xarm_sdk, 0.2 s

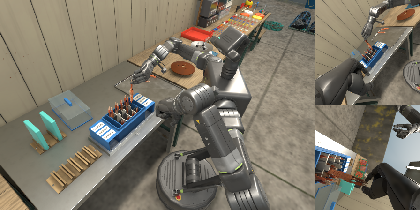R 468 -23 1159, 85 22 -48, -24 97 1, 4, tips 16 33 125, 16 60 125, 7 44 67, -10 41 60, -21 40 54. L 261 303 1236, 0 0 -100, -65 76 0, 9, tips 15 -30 124, 16 -65 126, 6 -43 74, -10 -40 66, -21 -40 59. Base. Camera 300 783 1753, 2 -73 -68, -99 -9 7
right.set_servo_cartesian([467.6, -23.4, 1159.1, 178.9, 61.4, -166.9])
right.set_gripper_position(35)
right.move_thumb(15.8, 32.8, 124.6)
right.move_index(16.0, 59.6, 125.1)
right.move_middle(6.9, 44.1, 67.1)
right.move_ring(-10.0, 41.3, 59.7)
right.move_little(-21.3, 40.3, 54.0)
left.set_servo_cartesian([260.8, 302.7, 1236.0, -180.0, -0.2, -139.8])
left.set_gripper_position(83)
left.move_thumb(14.9, -29.6, 124.3)
left.move_index(15.5, -64.6, 125.8)
left.move_middle(6.4, -43.3, 74.3)
left.move_ring(-9.7, -39.9, 66.0)
left.move_little(-21.4, -39.5, 59.1)
base.move(0.0, 0.0, 0.0)

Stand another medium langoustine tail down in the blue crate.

right.set_servo_cartesian([467.1, -23.3, 1116.3, 178.1, 60.7, -167.5])
right.set_gripper_position(0)
right.move_thumb(16.0, 37.1, 123.2)
right.move_index(16.6, 55.1, 123.8)
right.move_middle(6.8, 44.1, 67.3)
right.move_ring(-10.1, 41.2, 59.7)
right.move_little(-20.9, 40.3, 54.1)
left.set_servo_cartesian([260.9, 302.6, 1236.1, -180.0, -0.1, -139.8])
left.set_gripper_position(84)
left.move_thumb(14.8, -29.6, 124.3)
left.move_index(16.1, -64.8, 125.8)
left.move_middle(6.3, -43.3, 74.5)
left.move_ring(-9.8, -40.6, 65.5)
left.move_little(-21.2, -39.5, 58.5)
base.move(0.0, -0.1, 0.0)
